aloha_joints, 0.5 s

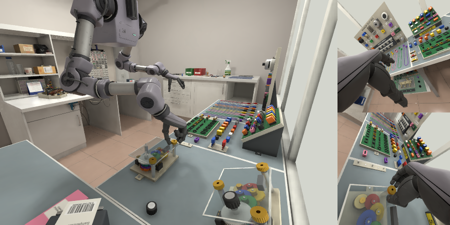R joints -11 22 104 44 -63 -40, 397 -319 85, 1 -2 -100, 76 65 -1, 29, tips 15 25 124, 22 69 126, 5 69 125, -11 40 66, -27 38 59. L joints -46 20 133 -4 -36 23, 289 319 189, 24 0 -97, -97 0 -24, 96, tips 15 12 123, 26 -105 124, 5 -106 125, -16 -106 122, -40 -102 103. Torso joints 575. Base. Camera 503 -867 391, -22 92 -31, 97 22 -1
[-0.808, 0.357, 2.314, -0.071, -0.625, 0.408, 1.00, 0.015, 0.012, 0.123, 0.026, -0.105, 0.124, 0.005, -0.106, 0.125, -0.016, -0.106, 0.122, -0.040, -0.102, 0.103, -0.188, 0.389, 1.820, 0.763, -1.091, -0.704, 0.31, 0.015, 0.025, 0.124, 0.022, 0.069, 0.126, 0.005, 0.069, 0.125, -0.011, 0.040, 0.066, -0.027, 0.038, 0.059, 0.575, 0.000, 0.000, 0.000]

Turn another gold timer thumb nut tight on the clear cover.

[-0.808, 0.355, 2.314, -0.072, -0.626, 0.407, 1.00, 0.015, 0.012, 0.123, 0.026, -0.105, 0.124, 0.005, -0.106, 0.125, -0.016, -0.106, 0.122, -0.040, -0.102, 0.103, 0.155, 0.371, 1.475, 1.006, -1.753, -1.706, 0.20, 0.015, 0.030, 0.124, 0.021, 0.063, 0.126, 0.005, 0.064, 0.125, -0.011, 0.040, 0.066, -0.027, 0.038, 0.059, 0.575, 0.000, 0.000, 0.000]
